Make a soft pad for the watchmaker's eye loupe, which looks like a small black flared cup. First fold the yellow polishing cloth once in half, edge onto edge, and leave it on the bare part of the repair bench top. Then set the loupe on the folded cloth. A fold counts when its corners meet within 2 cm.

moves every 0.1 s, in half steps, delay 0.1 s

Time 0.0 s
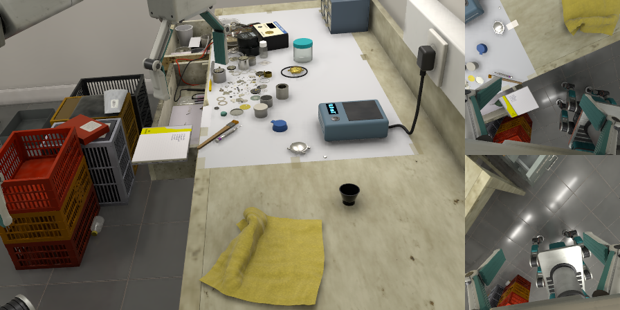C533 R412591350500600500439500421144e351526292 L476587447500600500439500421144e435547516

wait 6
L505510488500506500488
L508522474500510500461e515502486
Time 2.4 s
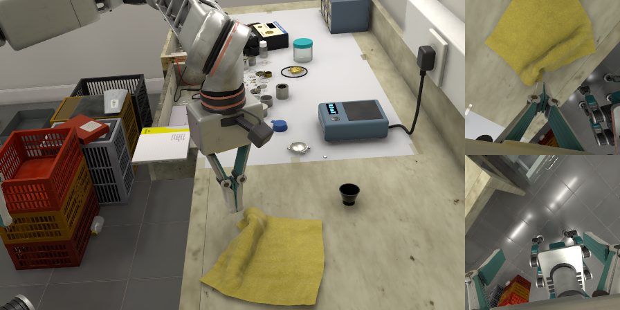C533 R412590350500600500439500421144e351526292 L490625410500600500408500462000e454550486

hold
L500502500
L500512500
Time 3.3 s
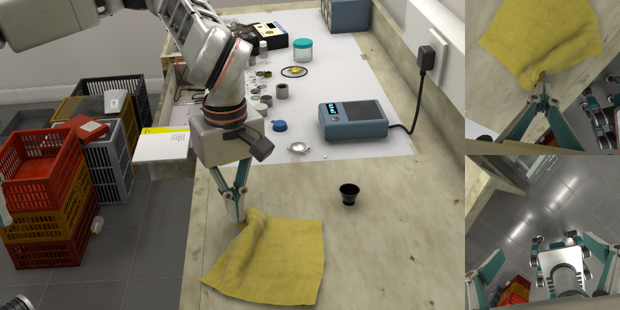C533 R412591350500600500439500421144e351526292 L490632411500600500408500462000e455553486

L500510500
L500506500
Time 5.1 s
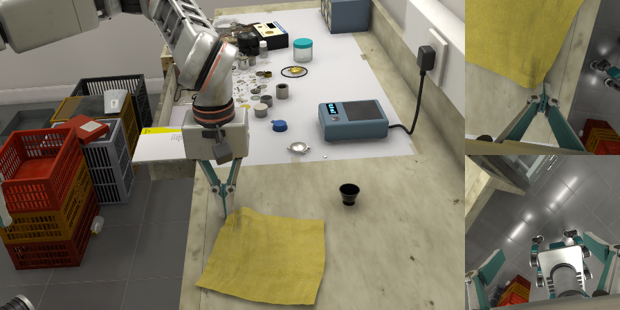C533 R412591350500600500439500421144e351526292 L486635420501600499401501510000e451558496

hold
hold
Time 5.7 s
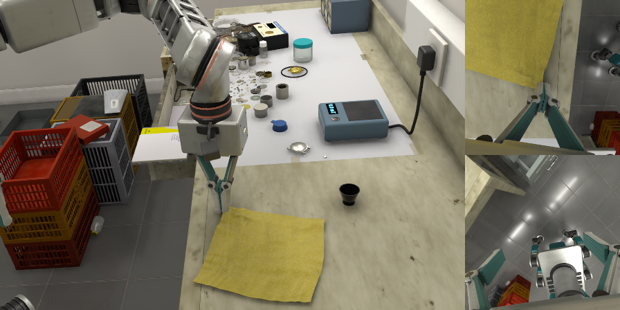C533 R412591350500600500439500421144e351526292 L484635422500600500402500522000e450558498

L494452466500506500513
L491464445501506502500
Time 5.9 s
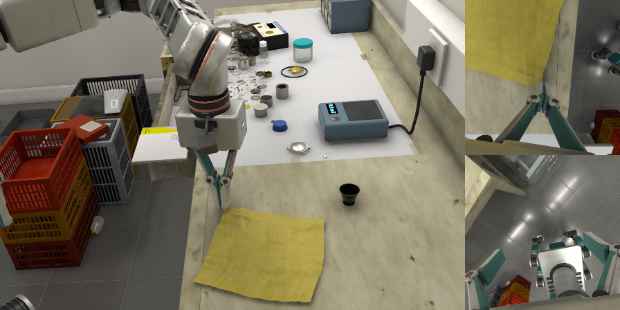C533 R412590350500600500439500421144e351526292 L484631421500600500403500523004e450557498

L490482432501506502516
L488494424
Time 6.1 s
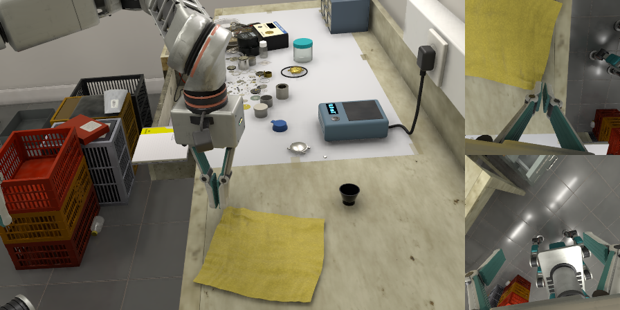C533 R412590350500600500439500421144e351526292 L483628415500600500403500525008e451555495

L487498426500504500507e522484439
L490500439500504500500
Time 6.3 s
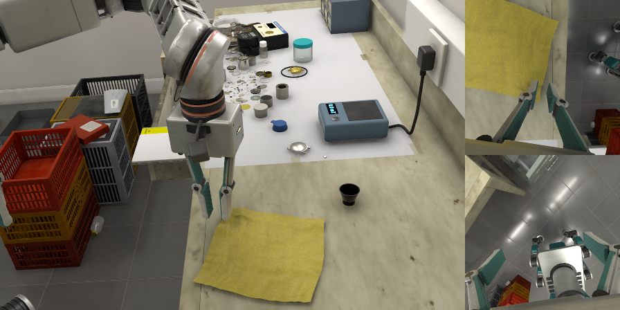C533 R412591350500600500439500421144e351526292 L482627408500600501404499527024e454554489

L493500456
L496502477
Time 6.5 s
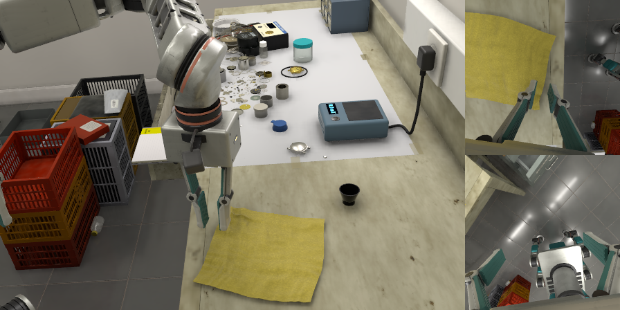C533 R412590350500600500439500421144e351526292 L481627403500600501404499528024e456553483

L498502489
hold
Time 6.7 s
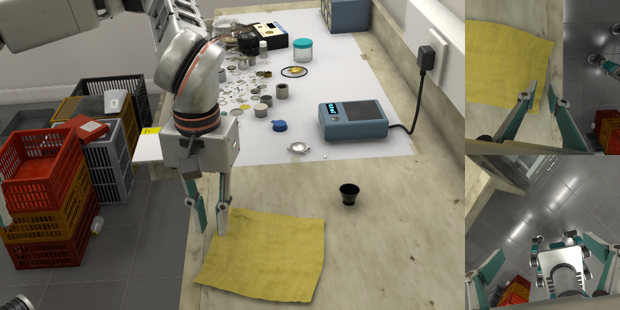C533 R412591350500600500439500421144e351526292 L481627401500600501404499528024e457553481

L500498500
hold
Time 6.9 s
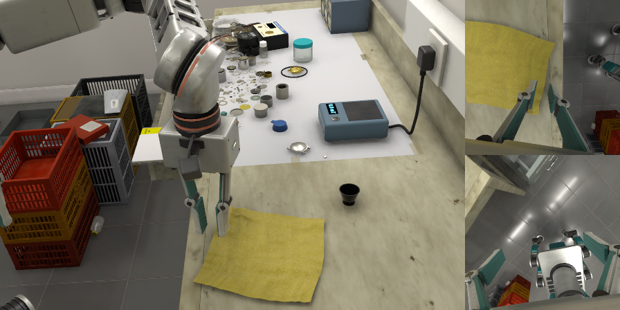C533 R412590350500600500439500421144e351526292 L481627401500600501404499528024e457553481

hold
L500500500
L502510499
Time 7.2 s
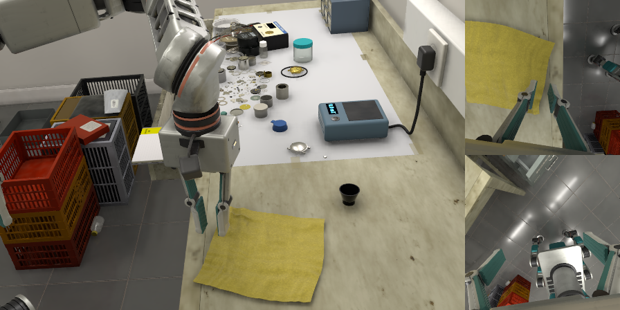C533 R412590350500600500439500421144e351526292 L481627401500600501404499528024e457553481

L503526501
L505540501
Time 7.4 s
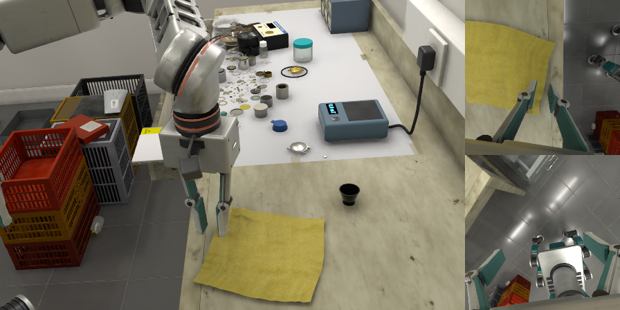C533 R412590350500600500439500421144e351526292 L481628401500600501404500528024e457553481

L505542501
L504532500
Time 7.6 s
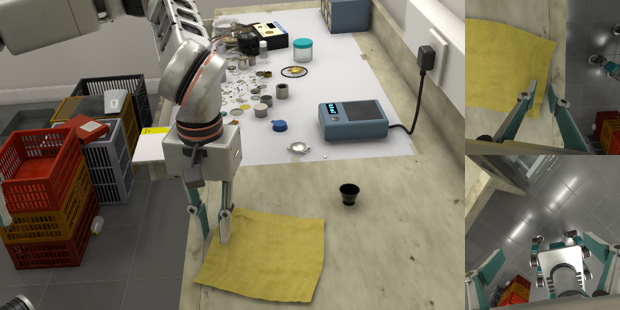C533 R412591350500600500439500421144e351526292 L482632401500600501404499528024e457554480

L500520500
L500512500
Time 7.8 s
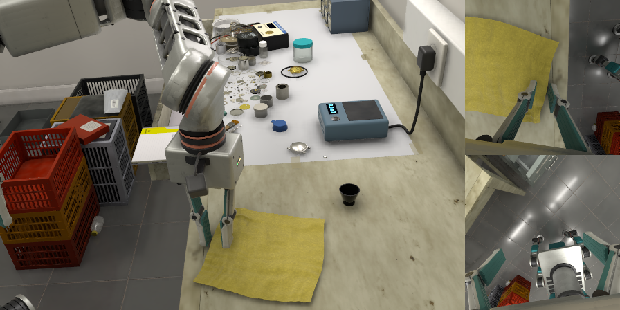C533 R412590350500600500439500421144e351526292 L482635401500600501404499528024e457556480

hold
hold
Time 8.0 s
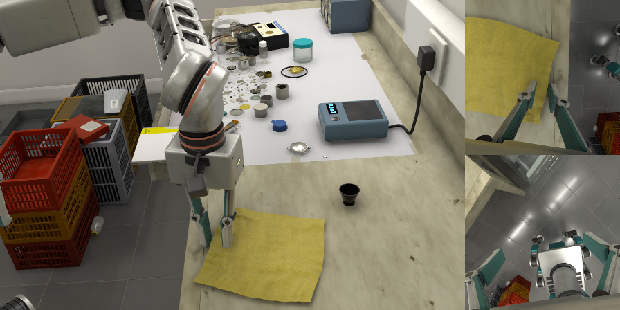C533 R412590350500600500439500421144e351526292 L482635401500600500404500528024e457556480

hold
L498508501
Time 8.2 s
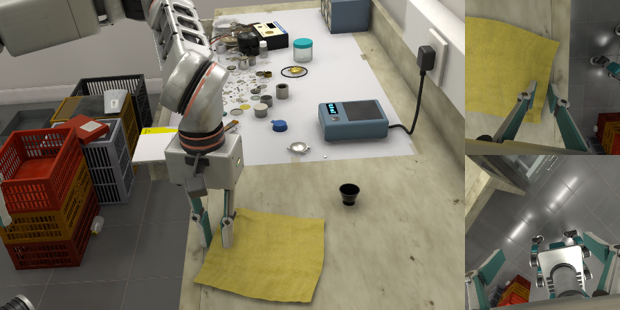C533 R412591350500600500439500421144e351526292 L482635401500600500404500528024e457556480

L498506501
L500506500501502502494
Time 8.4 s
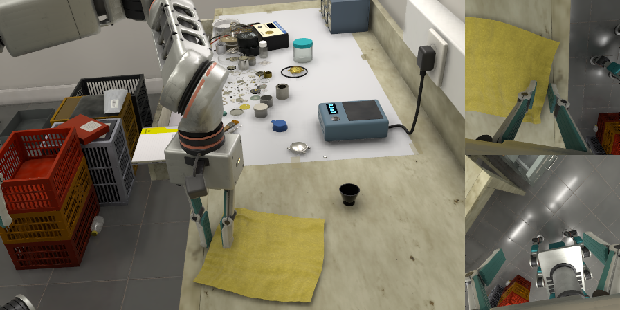C533 R412591350500600500439500421144e351526292 L482635401500600500404500528024e457556480

L500508500
L502508499501500502488
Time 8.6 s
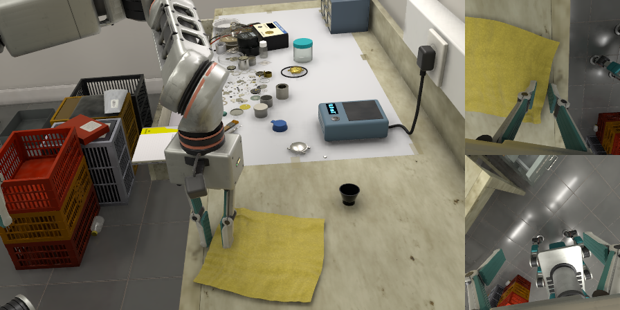C533 R412591350500600500439500421144e351526292 L482635401500600500404500529022e457556480

hold
L503506501501500502496
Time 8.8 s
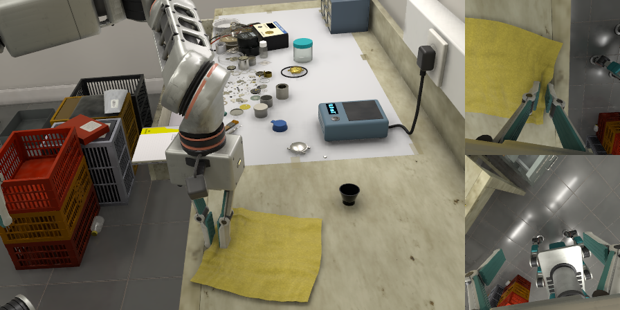C533 R412591350500600500439500421144e351526292 L482635401500600501404500528012e457556480

hold
L503506501500500500495
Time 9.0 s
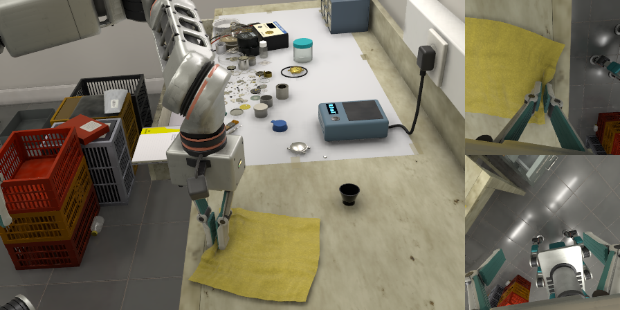C533 R412590350500600500439500421144e351526292 L483635401500600501404500528005e457556480

L503508501
L503506501
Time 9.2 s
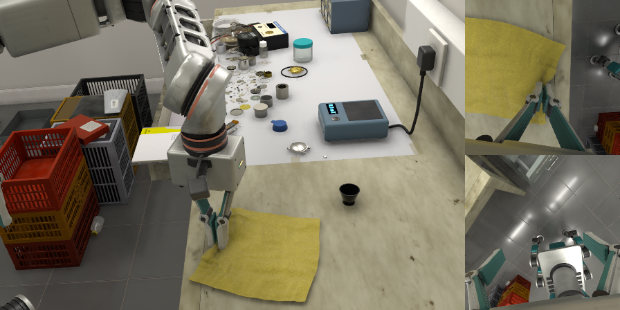C533 R412590350500600500439500421144e351526292 L483635401500600500404500528002e457556480

L504506500
hold
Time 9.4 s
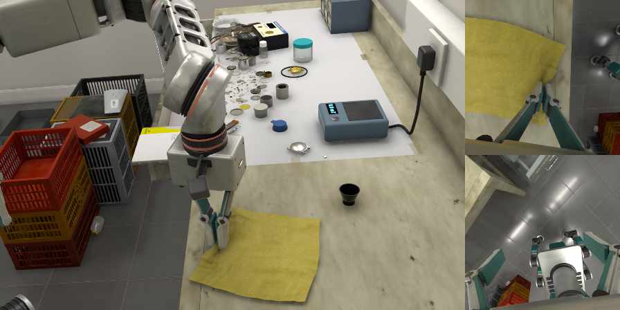C533 R412590350500600500439500421144e351526292 L483635401500600500404500528001e457557480

hold
hold
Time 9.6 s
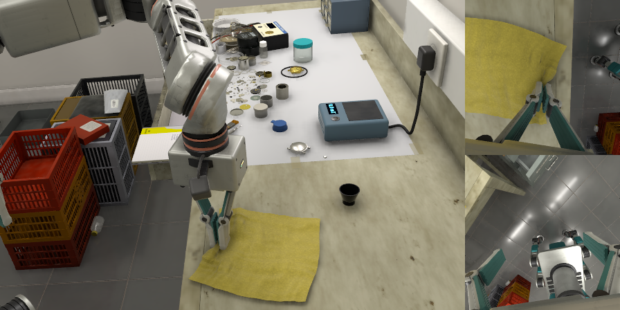C533 R412590350500600500439500421144e351526292 L483635401500600500404500528001e457557480

L504494500
L511480498
L519462493
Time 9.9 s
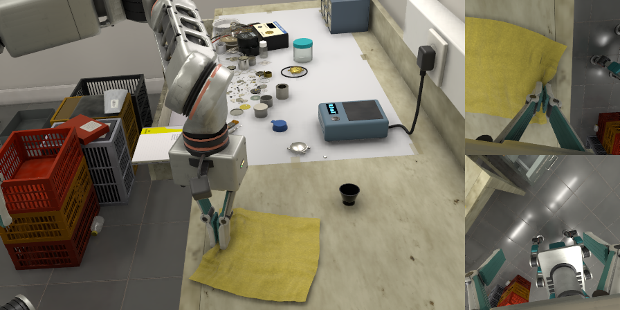C533 R412591350500600500439500421144e351526292 L484635401500600501404500528001e457557480

L524450490
L539442487
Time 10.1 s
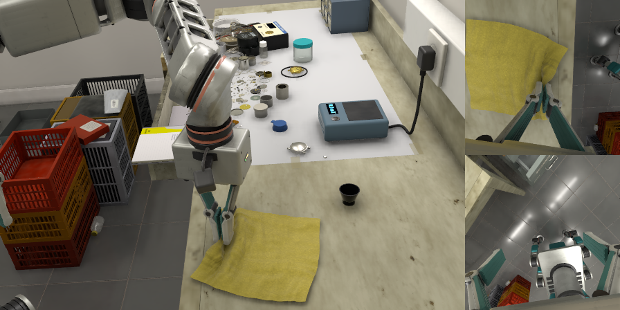C533 R412590350500600500439500421144e351526292 L486631400500600500404500528001e457555479

L552442486500498500500
L562450483
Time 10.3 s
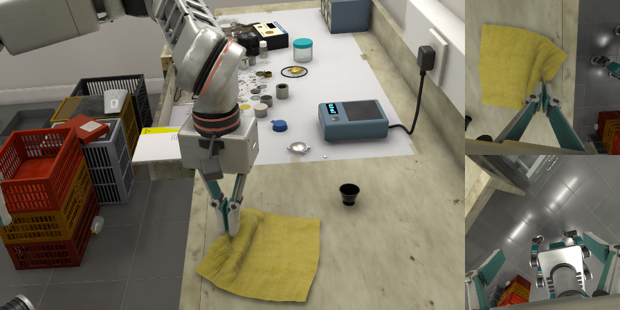C533 R412590350500600500439500421144e351526292 L489626399500600500404500528001e458553477

L561460481
L551476484
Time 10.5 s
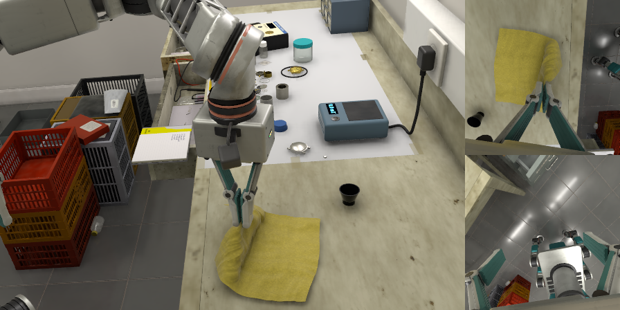C533 R412590350500600500439500421144e351526292 L495621397499600500404499528001e458552474

L540486489
L522496494
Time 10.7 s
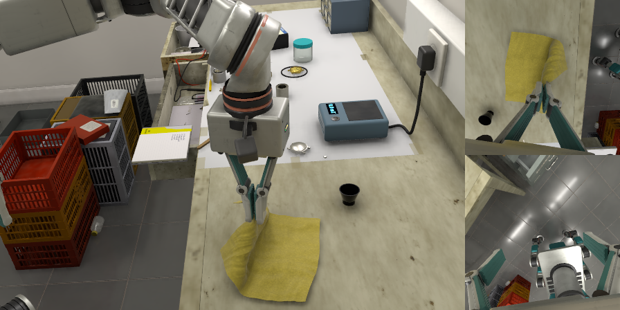C533 R412590350500600500439500421144e351526292 L500619396500600500404499528001e459551470

L510498497
hold
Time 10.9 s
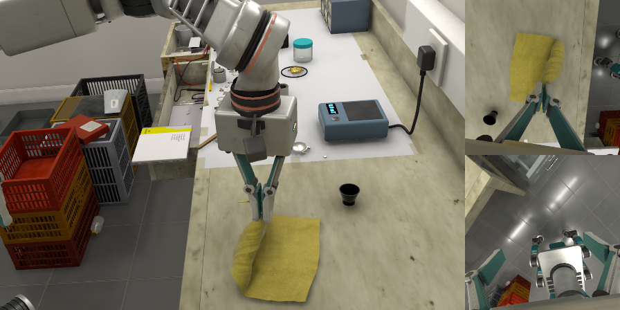C533 R412590350500600500439500421144e351526292 L501619395500600500404500528001e459551468

hold
hold
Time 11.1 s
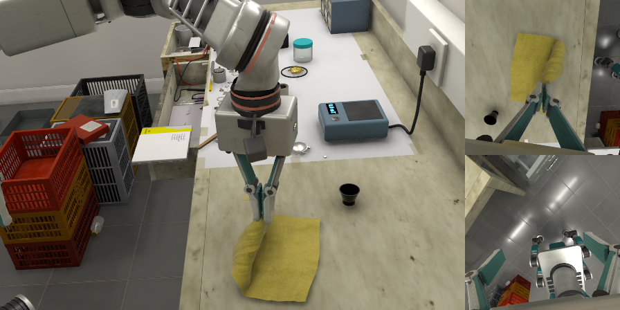C533 R412590350500600500439500421144e351526292 L501618395500600500404500528001e459551468

hold
hold
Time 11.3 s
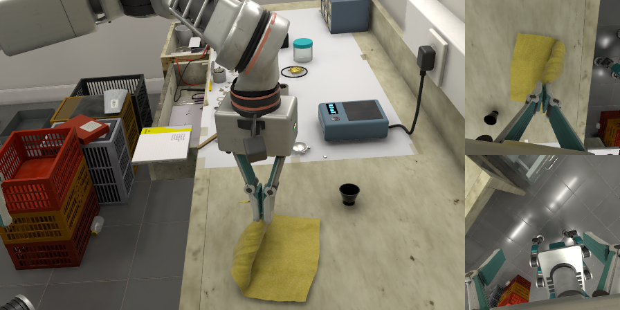C533 R412590350500600500439500421144e351526292 L501619395500600500404500528001e459551468

hold
L516504495
L533510490
L555526484
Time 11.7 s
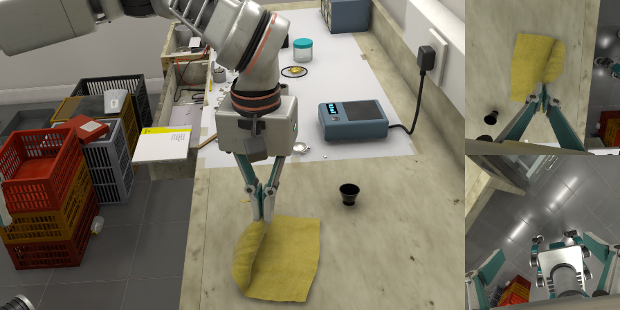C533 R412590350500600500439500421144e351526292 L502619395500600500404500528001e459551468

L567542480
L563554482
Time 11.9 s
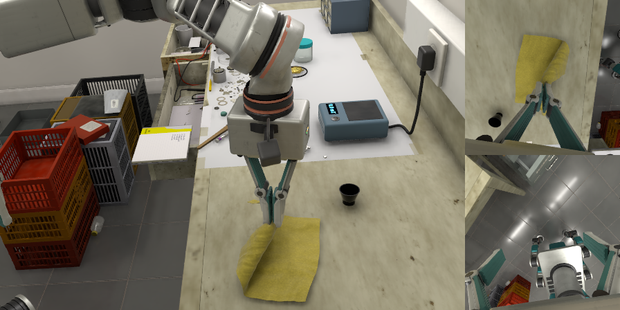C533 R412590350500600500439500421144e351526292 L507620394499600500404499528001e460552463

L549558485
L533552490
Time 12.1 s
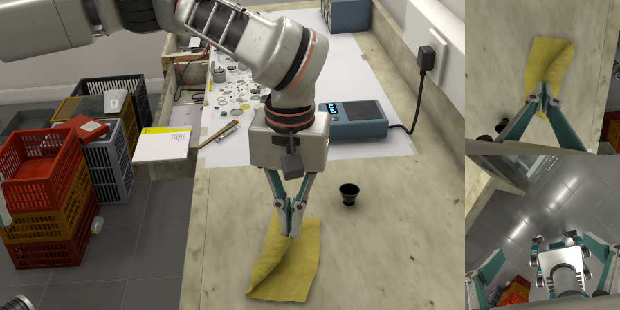C533 R412591350500600500439500421144e351526292 L513625392499600501404499528001e461555457

L522544494e500518477
L514528496
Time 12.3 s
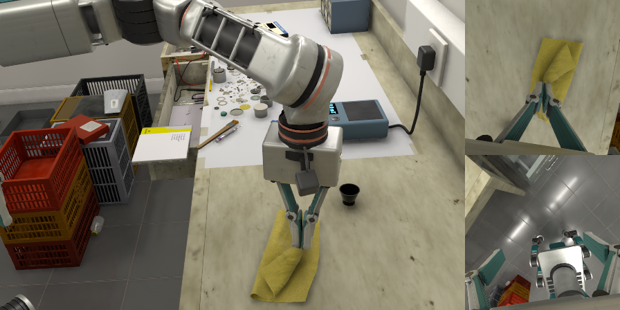C533 R412590350500600500439500421144e351526292 L516630391499600501404499528001e461559454

hold
hold
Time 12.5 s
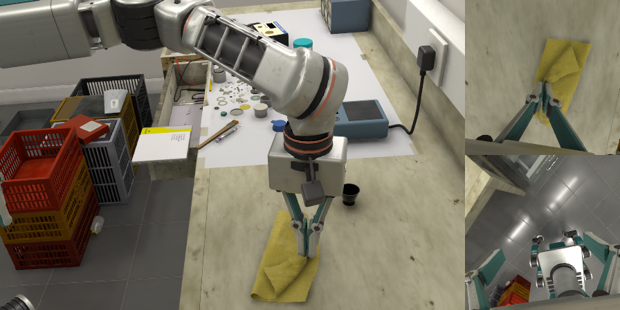C533 R412590350500600500439500421144e351526292 L518633391500600500404500528001e461559452

hold
hold
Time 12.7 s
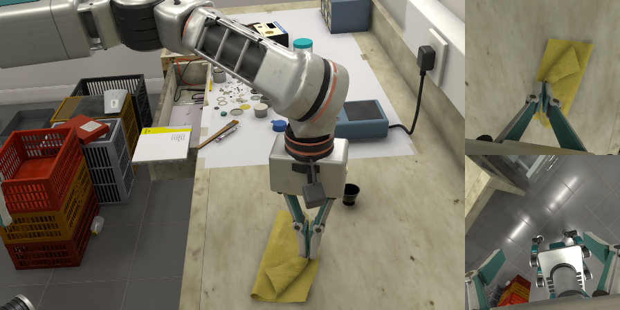C533 R412590350500600500439500421144e351526292 L518633390500600500404500528001e461560452

L492490502
L484482505
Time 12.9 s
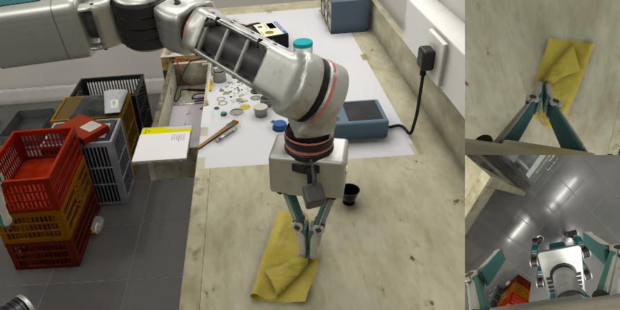C533 R412590350500600500439500421144e351526292 L518633390500600500404500528001e461560452

L478490506
L478506506
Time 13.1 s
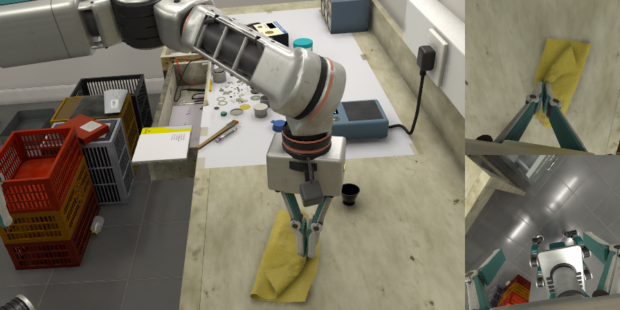C533 R412591350500600500439500421144e351526292 L517632391500600500404500527001e461559454

L484514505
hold
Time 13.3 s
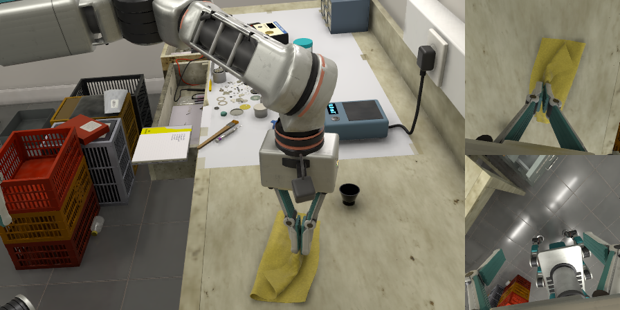C533 R412590350500600500439500421144e351526292 L514632391501600500404500528001e461558456

hold
hold
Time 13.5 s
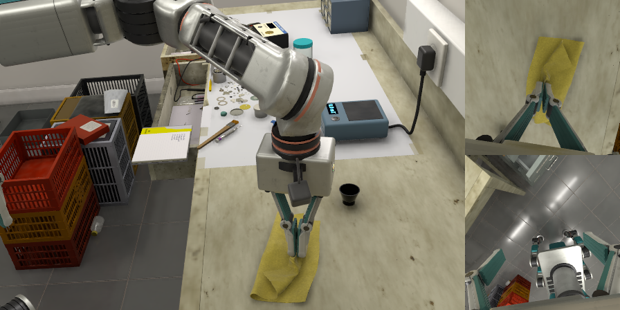C533 R412591350500600500439500421144e351526292 L514633392500600500404500528001e461559457

hold
L498486501
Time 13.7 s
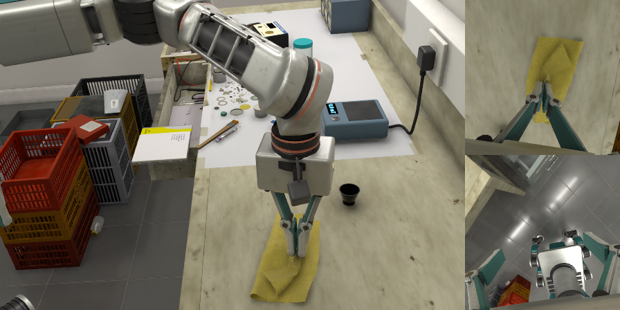C533 R412590350500600500439500421144e351526292 L514633392500600500404500528001e461559457

L494468501
L481446504
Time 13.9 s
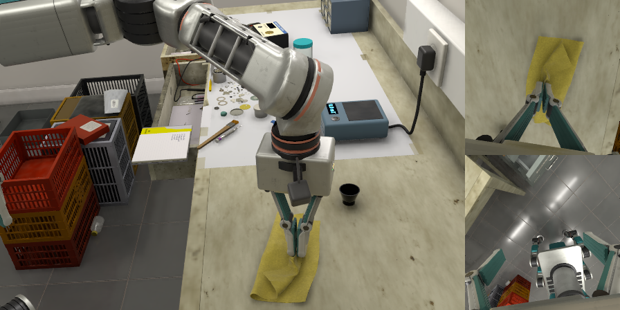C533 R412591350500600500439500421144e351526292 L513633392500600500404500528001e461559457

L468438509
L453446515
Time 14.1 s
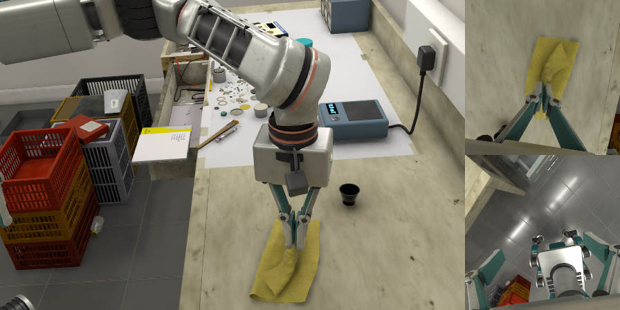C533 R412590350500600500439500421144e351526292 L512628392500600500404500528001e461556458

L445460516
L446480515
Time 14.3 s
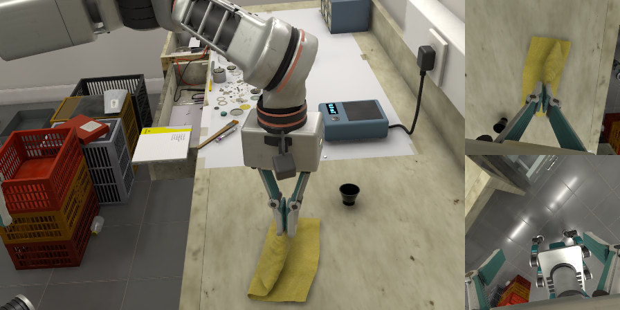C533 R412590350500600500439500421144e351526292 L509623393501600500404501528001e460554462

L456492512
L473500509
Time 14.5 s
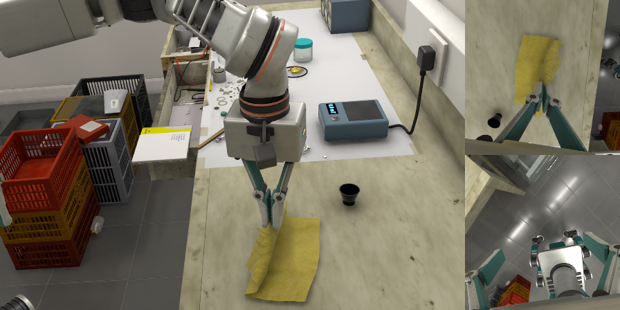C533 R412590350500600500439500421144e351526292 L503620394501600500404501528001e459552467

hold
hold
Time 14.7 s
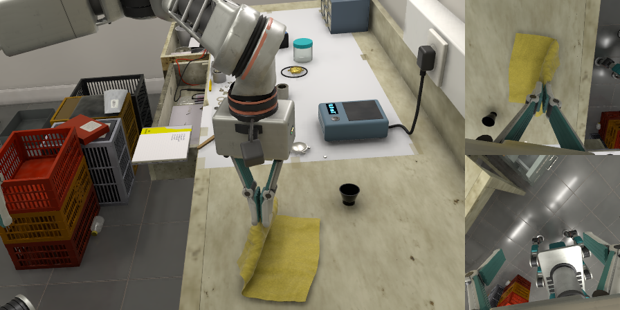C533 R412591350500600500439500421144e351526292 L500620395501600500404500528001e459552469

hold
hold
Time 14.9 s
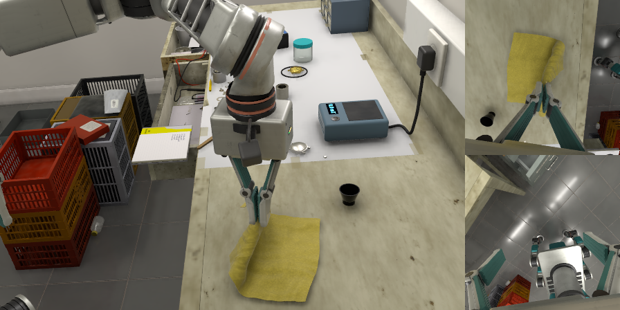C533 R412590350500600500439500421144e351526292 L500620396500600500404500528001e459552469

hold
hold
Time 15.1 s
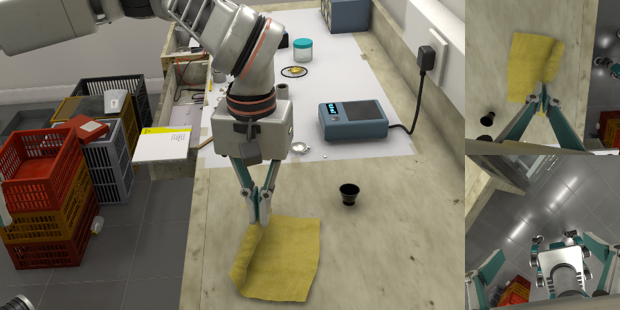C533 R412590350500600500439500421144e351526292 L500620396500600500404500528001e459552469

hold
hold
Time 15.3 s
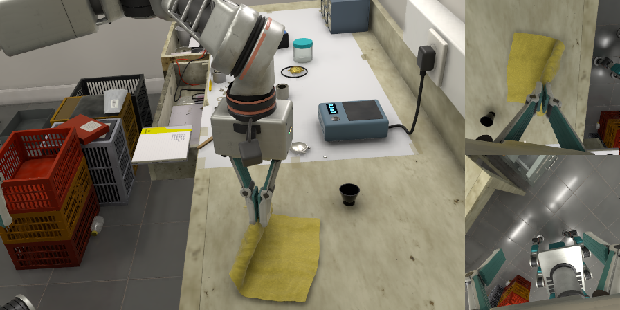C533 R412590350500600500439500421144e351526292 L500620396500600500404500528001e459552469

hold
hold
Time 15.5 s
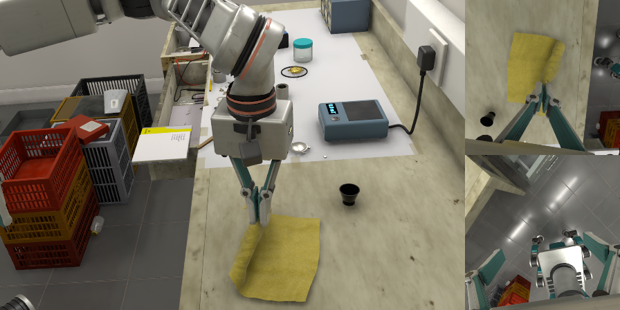C533 R412590350500600500439500421144e351526292 L500620396500600500404500528001e459552469

hold
hold
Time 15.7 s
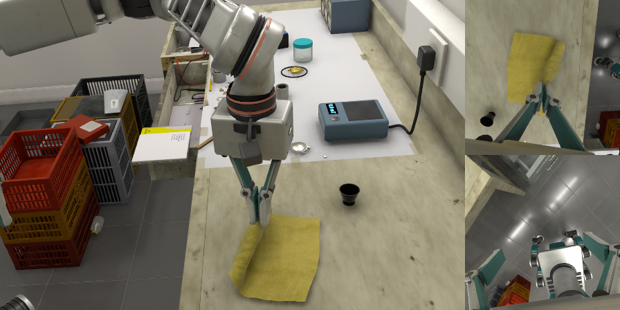C533 R412590350500600500439500421144e351526292 L500620396500600500404500528001e459552469

hold
L513502495
L529508490
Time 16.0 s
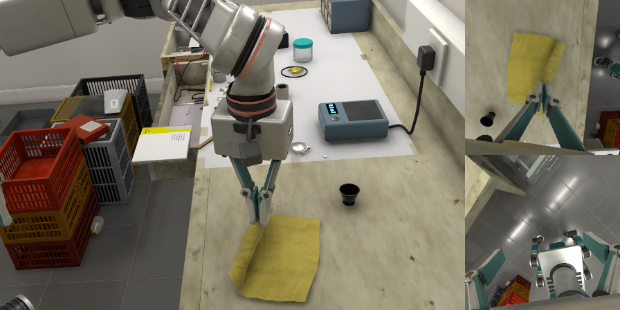C533 R412590350500600500439500421144e351526292 L500620396500600500404500528001e459552469

L548522486e506508459
L558538485
